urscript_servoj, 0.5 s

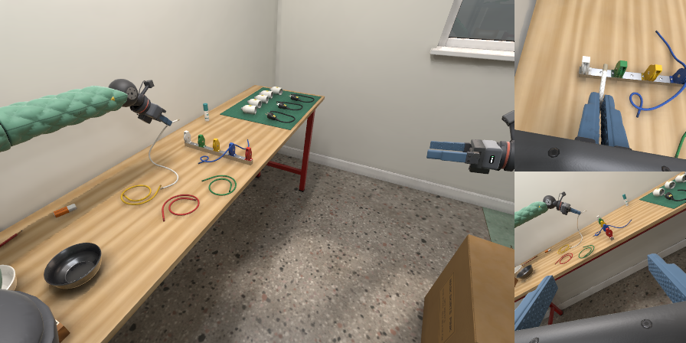R joints 51 36 -38 94 -64 59 -38, 860 -88 1065, 10 97 -20, 96 -15 -24, 110. L joints 73 83 -75 83 -85 45 -11, 818 800 971, 67 -8 -74, -13 -99 -1, 5. Torso joints 629. Camera 140 45 1405, 72 38 -58, 46 -89 0
servoj([0.8925, 0.6251, -0.6558, 1.6400, -1.1245, 1.0355, -0.6587]) # right
rq_move(0) # right
servoj([1.2709, 1.4469, -1.3153, 1.4470, -1.4844, 0.7855, -0.1875]) # left
rq_move(244) # left
set_torso([0.629])

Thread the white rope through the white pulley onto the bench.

servoj([0.8914, 0.6265, -0.6547, 1.6417, -1.1237, 1.0352, -0.6591]) # right
servoj([1.2083, 1.4094, -1.4159, 1.3924, -1.5592, 0.5785, -0.0460]) # left
rq_move(254) # left
